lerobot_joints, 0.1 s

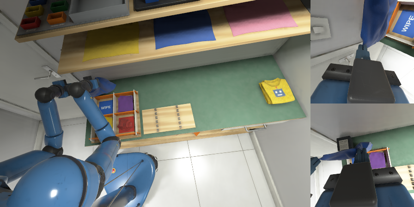R joints -22 20 114 -14 -93 15, 612 -57 324, 67 2 -75, 2 -100 0, 3. L joints -17 17 117 -12 -93 -78, 609 104 325, 67 1 -74, -74 -1 -67, 2. Torso joints 746. Base. Camera 114 -463 1044, 39 7 -92, -8 -99 -11
{"right_j1.pos": -22.0, "right_j2.pos": 19.6, "right_j3.pos": 113.7, "right_j4.pos": -13.6, "right_j5.pos": -93.3, "right_j6.pos": 15.2, "right_grip.pos": 4, "left_j1.pos": -16.7, "left_j2.pos": 17.2, "left_j3.pos": 117.3, "left_j4.pos": -11.6, "left_j5.pos": -93.5, "left_j6.pos": -77.7, "left_grip.pos": 2, "t1.pos": 745.9, "forward.pos": 0.0, "left.pos": 0.0, "turn_left.pos": 0.0}

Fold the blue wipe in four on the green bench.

{"right_j1.pos": -22.0, "right_j2.pos": 19.6, "right_j3.pos": 113.7, "right_j4.pos": -13.7, "right_j5.pos": -93.3, "right_j6.pos": 15.2, "right_grip.pos": 6, "left_j1.pos": -16.7, "left_j2.pos": 17.2, "left_j3.pos": 117.3, "left_j4.pos": -11.6, "left_j5.pos": -93.4, "left_j6.pos": -77.7, "left_grip.pos": 0, "t1.pos": 745.9, "forward.pos": 0.0, "left.pos": -0.2, "turn_left.pos": 0.0}
